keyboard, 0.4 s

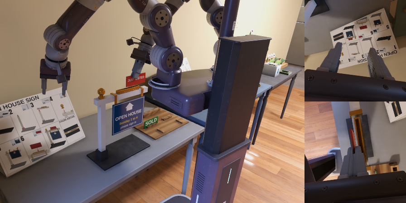R -61 347 1071, -30 90 -30, -71 0 70, 3. L -342 341 825, -26 91 31, -93 -15 -35, 56. Base. Camera 746, 2 40 91, 100 -6 0

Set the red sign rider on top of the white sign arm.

R> a18 r1 s20 x3
